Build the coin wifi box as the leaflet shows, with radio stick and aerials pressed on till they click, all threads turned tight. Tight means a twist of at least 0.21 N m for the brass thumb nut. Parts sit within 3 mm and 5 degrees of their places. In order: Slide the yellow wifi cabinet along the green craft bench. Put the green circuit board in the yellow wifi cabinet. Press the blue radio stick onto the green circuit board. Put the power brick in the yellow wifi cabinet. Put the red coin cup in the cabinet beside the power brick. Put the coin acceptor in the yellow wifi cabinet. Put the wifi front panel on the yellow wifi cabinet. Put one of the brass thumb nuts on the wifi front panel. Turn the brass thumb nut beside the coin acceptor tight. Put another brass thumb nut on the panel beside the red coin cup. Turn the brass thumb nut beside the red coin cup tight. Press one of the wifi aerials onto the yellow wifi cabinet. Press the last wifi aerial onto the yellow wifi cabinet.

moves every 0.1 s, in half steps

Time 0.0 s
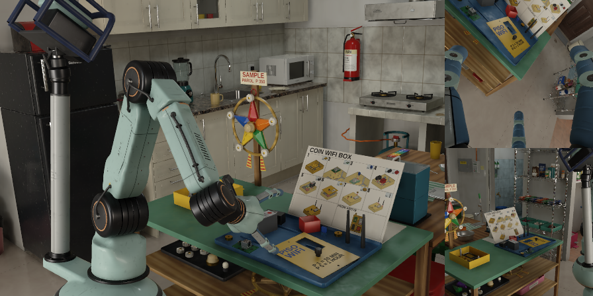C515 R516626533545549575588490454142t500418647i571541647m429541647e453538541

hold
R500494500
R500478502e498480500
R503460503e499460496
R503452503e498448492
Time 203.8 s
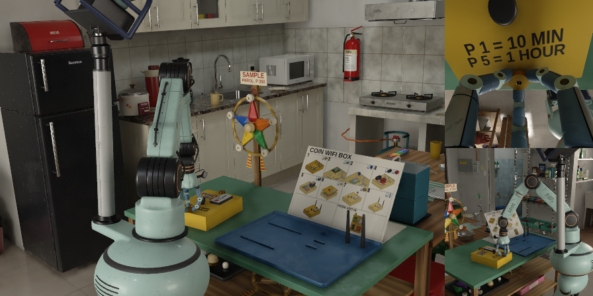C515 R458684706499600500524500403022t500481647i516510646m483510647e458549658

hold
Rt500507497i492495496m509494496
Rt500501500i499500500m500499500
Rt500498500i502501500m498501500
Rt500496500i503502500m497501500
Rt500494499i505502499m495502499
Ri505502500
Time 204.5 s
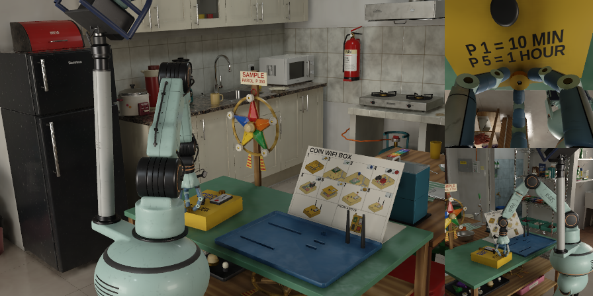C515 R458684706499600500525500403031t500476647i520513646m479512647e458549658

Ri503500500m498501499
hold
R500500500500476500500
R500500500500432500500
R500500500502402500500
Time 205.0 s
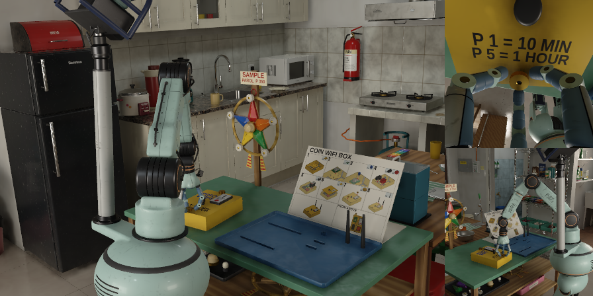C515 R458684706499600500554500416035t500474646i522512646m478513646e458549658

R500500498502392500500t500501500
R500500500502390500500
R500500500500390500500
R500500500500392500500
R500500500500392502500
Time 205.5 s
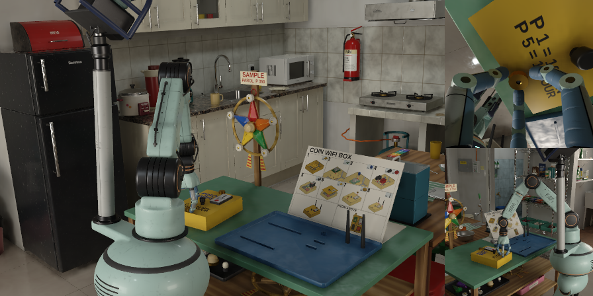C515 R458684706499600500600501502034t500475646i522512646m478513646e458549657

R500498500500392502500
R500498500502390501500
R500500500502390500500
R500500500502390500500
R500500500500392500500
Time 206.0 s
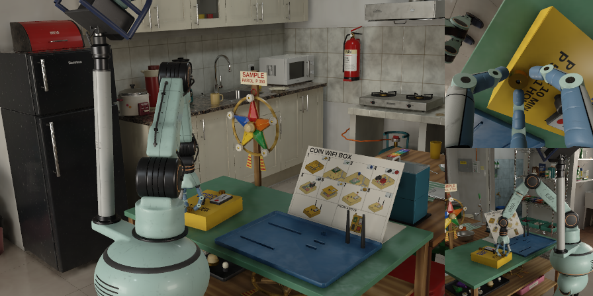C515 R458684706499600500550500587034t500475646i522512646m478513646e458549657

R500500500500392500500
R500500500500392500500
R500500500500392500500
R500500500502388501500
R500500500502388501500
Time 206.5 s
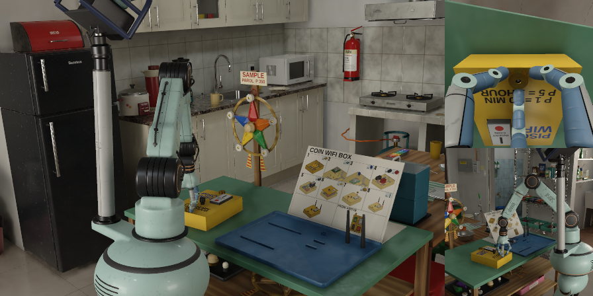C515 R458684706498600500452499587034t500475646i522512646m478513646e458549657

R500500500502392500500
R500500500500392500500
R500500500500390500500
R500500500502392500500
R500500500502392500500
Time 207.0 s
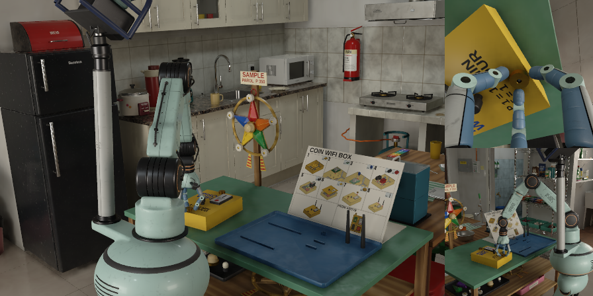C515 R458684706499600500400499505034t500475646i522512646m478513646e458549658

R500498500502392500500
R500500500500414500500
R500500500500458500500
hold
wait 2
Rt500504500i497498500m504498500
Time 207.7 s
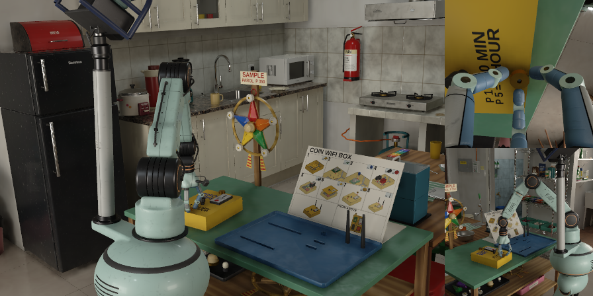C515 R458684706499600499410499457034t500475646i522512646m478512646e458549657

hold
Rt500504500i497498500m504498500
Rt500504500i497498500m504498500
Rt500504500i496498500m504498500
Rt500500501i500501500m501500500
Rt500504498i494497497m506496497
Rt500509495i488493493m512493493
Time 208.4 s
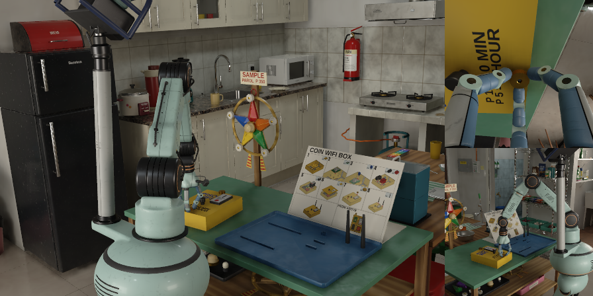C515 R458683706499600499410499457025t500480647i519511646m482510647e458549657

Rt500513493i484490491m516491491
Rt500512494
R500498500500524500500
R500498500500568500500i484492492
R500500500500600500500
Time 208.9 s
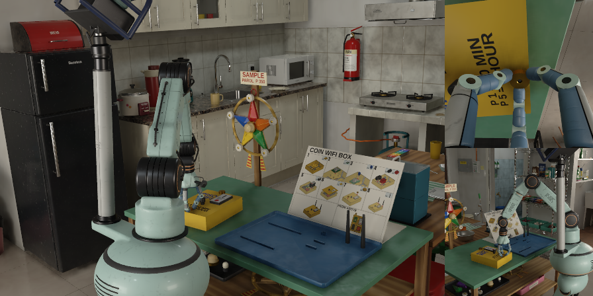C515 R458684706499600500402499479022t500482646i519509646m484510646e458549658

R500500500498608499500
R498500500498610499500
R498500500500610500500
R500500500500610500500i484494493m512490493
R500500500498610500500
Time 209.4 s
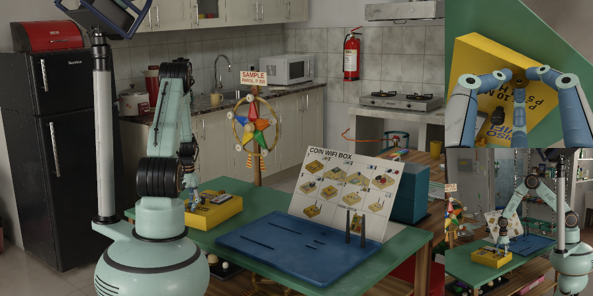C515 R458684706499600499431500573022t500481646i518508645m485510645e458549658

R498500500498610499500
R498500500500610498500
R498500500500610498500
R498500500500610500500
R498500500500610500500
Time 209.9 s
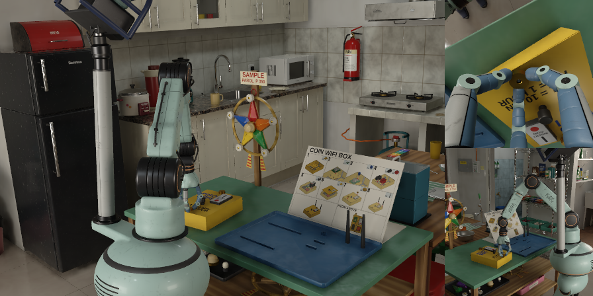C515 R458684706499600499527501596022t500481646i517509645m484509646e458549658

R500500502500608500500
R500500502500608500500
R499500502500608498500
R498500500498610499500
R500500500498610500500
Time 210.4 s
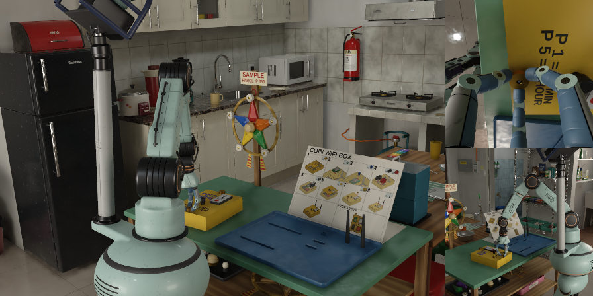C515 R458684706499600499596501527022t500481646i517508645m484510646e458549658

R500502500500610500500i485495493m514489492
R500502500500610498500i484497494m513487492
R500500500500612498500
R500500500500610500500i483500493m510484492
R500502500500610500500m509482492
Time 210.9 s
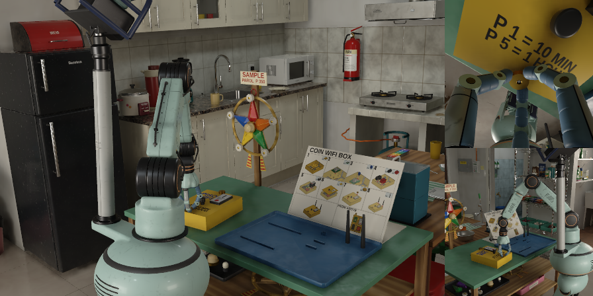C515 R458684706499600500574501432022t500482646i518504645m487515646e458549658

R500502498498610499500i483503494m507479492
R498500500500468500500i483505494m506476492
hold
Ri485500494m511482491
Ri488496494m515488491
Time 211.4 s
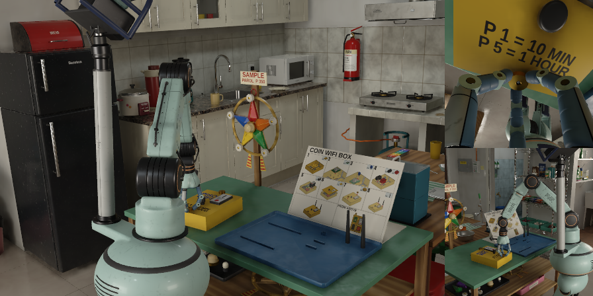C515 R458684706499600500569500428022t500482646i514511645m480507646e458550658

hold
Rt500516492i483491491m522486486
Rt500521488i478487485m528483480
R500500498500504500500i477487485m529483480
R500498498500514500500i477487485
R500498498500524500500i477487485
R500500498500530500500m528483480
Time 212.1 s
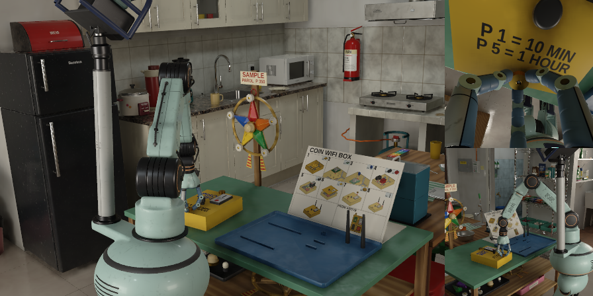C515 R458684706499600500562500421021t500482645i515509645m482508646e458549658

R500500498500530500500
R500500498500530500500
R500500498500532500500i474491485m525480481
R500500500500532500500
R500500498500532500500i472493485m523478481
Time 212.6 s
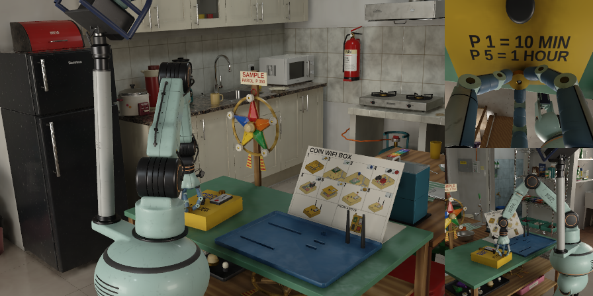C515 R458684706499600500537500407021t500482645i518506645m484511646e458549658

R500500498500530500500
R500500498498526500500i471495484m525481481
hold
R499500496500504500500t500520489i470498484
hold
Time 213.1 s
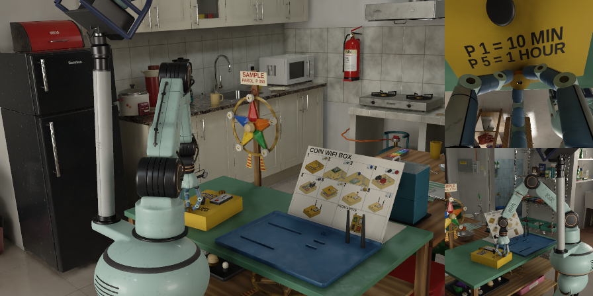C515 R458684706499600500521500402021t500483645i519504645m483508646e458549658

Rt500520490i469499484m526481480
R500500500
hold
R500500498t500519490i469499484m525480481
hold
R500500500500500500500i468500484
hold
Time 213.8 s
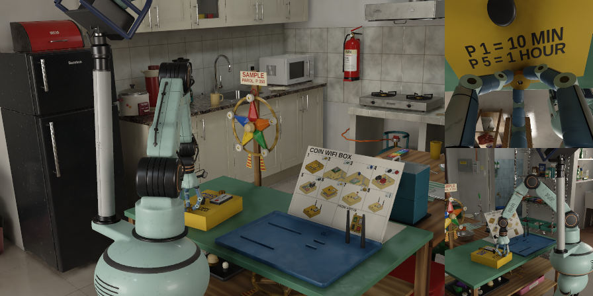C515 R458684706499600500521500402020t500484645i518505645m483509646e458549658

hold
hold
R500500500500500500500t500518491i468501484m525479480
hold
hold
hold
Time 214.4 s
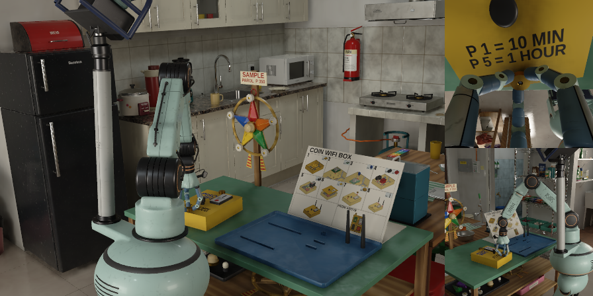C515 R458684707499600500522500403020t500484645i517507645m482509646e458550658

Rt500515492i471497485m525483483
Rt500507497i488497495m512491494
Rt500499500i501500500m499500500
Rt500497500i502502500m498501500
Rt500496500i503503500m496502500
Rm497501500
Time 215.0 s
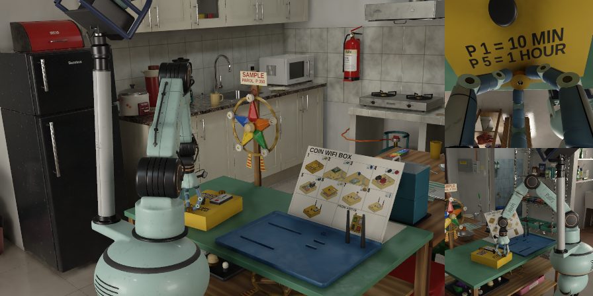C515 R458684706499600500522500402028t500480646i521508645m480511646e458550658

Ri501502500
Rt500498500i500501500
Rt500497501i500502501m500501500
R500500498500474500500t500497501i500503501
R501500496500436500500
R501500496500414500500t500498500
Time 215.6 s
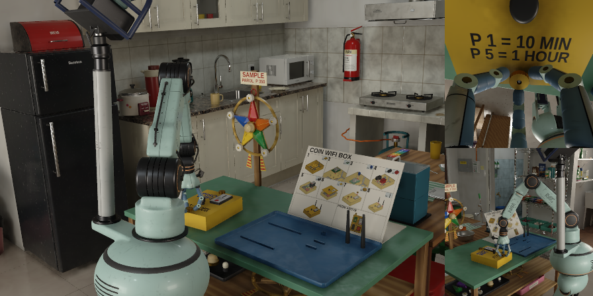C515 R458684706499600500550500414032t500476646i521512646m479512646e458549658

R500500498502408500500
R500500500502406500500
R500500500500406500500
R502500500500406500500
R502500500502406501500
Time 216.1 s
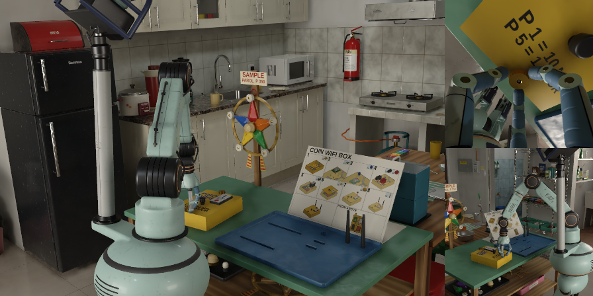C515 R458684706499600500599501484033t500475646i521512646m479512646e458549658

R500500500500434502500
R500500500500472500500
hold
hold
R500500500500500500500t500504500i496498500m504498500
hold
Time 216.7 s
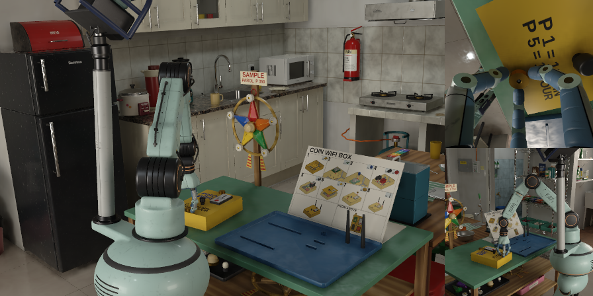C515 R458684706499600500600501505030t500477646i520511647m480511647e458549657

Rt500504500i496498500m504498500
Rt500504500i496498500m504498500
Rt500499500i500501500m504498500
Rt500499500m504498500
Rt500507497i491495496m508495496
Rt500516493i480489489m517490489
R498500500500504500500i481489490
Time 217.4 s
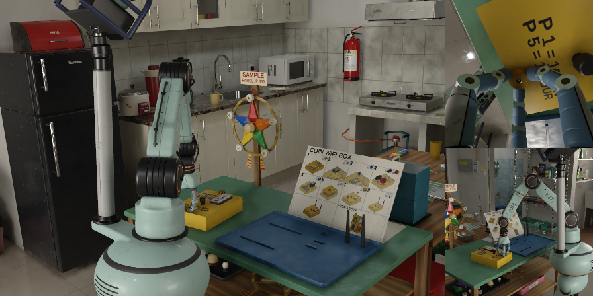C515 R458684705499600500600501505022t500480646i517510646m485509646e458549657

R498500500500518500500t500516493i479488488m519489488
R500498502500530500500t500517492i477487486m521487486
R500498502500534500500t500519490i473486483m523484484
R500500502500534500500t500522488i470485480m524482481
R499498502500534500500m523481482
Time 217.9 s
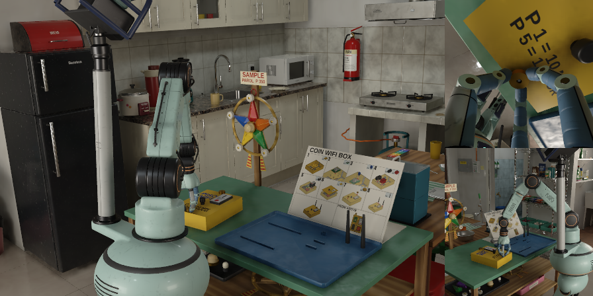C515 R458684705499600500598501481021t500481646i518509646m488512645e458549657

R499498504500532500500i470486480m522480482
R500498502500524500500i470487481m522478482
R500498500500516500500
R498498500500514500500i471490482m521476482
R498498500500512500500i470491482m520475482
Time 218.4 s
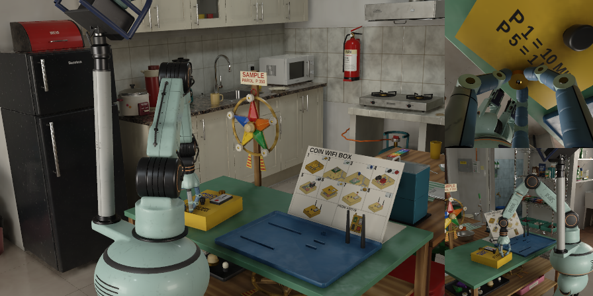C515 R458684706499600500592501461021t500481646i517506646m488513646e458549658

R498498500500512500500
R498498500500514500500i469492481m520474481
R500498502500524500500
R500498502500528500500
R499498502500524500500i468493481m520475481
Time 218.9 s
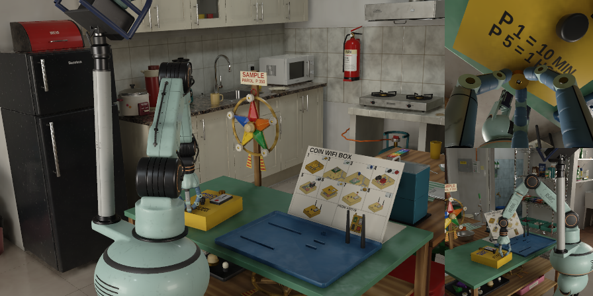C515 R458684706499600500584501446021t500481646i517506646m487512646e458549658

R499500502500516500500
R500500500500498500500i468495481m520474481
R500500500500492500500
Rm520473481
hold
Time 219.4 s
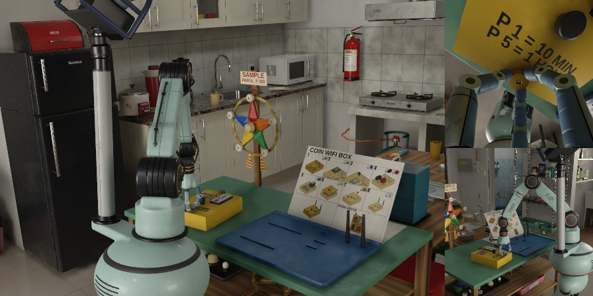C515 R458684706499600500584501445021t500481646i517507646m486510646e458549658

Ri468495482m520473481
Rt500517492i476492487m519482486
Rt500506498i491499497m506493497
Rt500499500i501500500m500501500
Rt500497500i502502500m498501500
Rt500496500i503502500m496502500
hold
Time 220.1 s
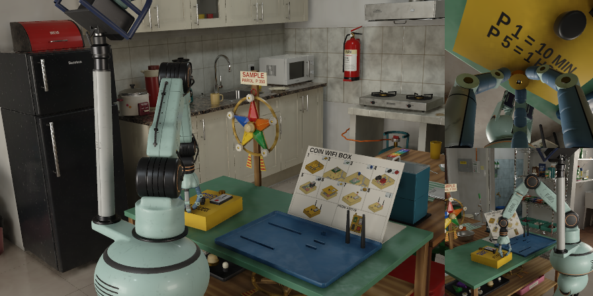C515 R458684706499600500583501445027t500478646i520509646m483513646e458549658

Rt500499500
Ri501502500m497501500
Ri501501500m498500500
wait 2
R504478499500498500500t500502500i496500499m503496499
R513456495500494500500t500507498i490496496m509493496
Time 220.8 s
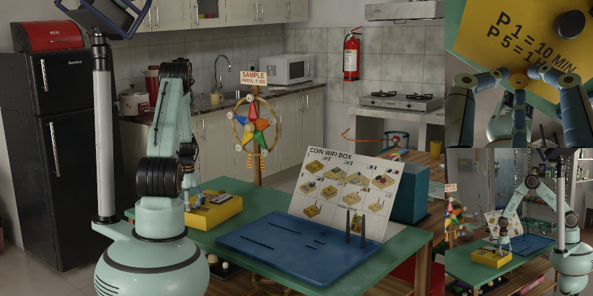C515 R458683706499600500583501445031t500477646i521510646m480513646e458548657

R541456482500484500500t500503499i495499498m504496498
R571468468500472500500t500498501i502502501m498501501
R597478458500464500500
R606486454500460500500
R610490453500456500500i502501501m498501501
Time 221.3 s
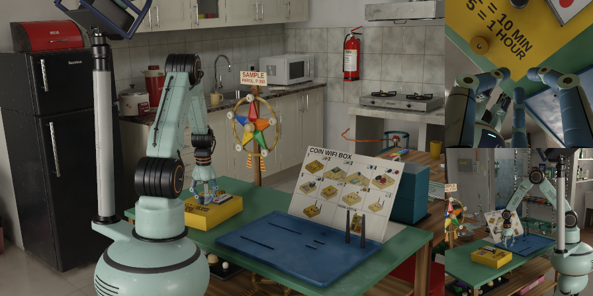C515 R478674697498600500595502468028t500477647i519511646m481511646e468542647

R610492453500452498500
R608492453500452498500
R608492453500450498500
R606490455500450498500
R606490455500448498500
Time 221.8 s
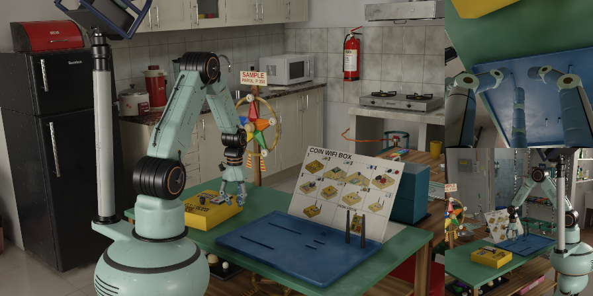C515 R507672684499600500599501513029t500477647i520511646m481511647e481540639

R606492454500448498500
R604492454500448500500
R603492456500446500500
R604492454500446498500
R604492454500446498500
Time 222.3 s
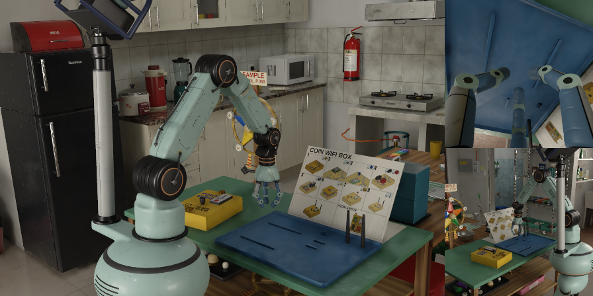C515 R535670672498600500581501559029t500477647i520511646m481511647e494543632

R604492454500446498500
R605492456500448498500
R606492455500448498500
R602492454500448498500
R604492454501448498500
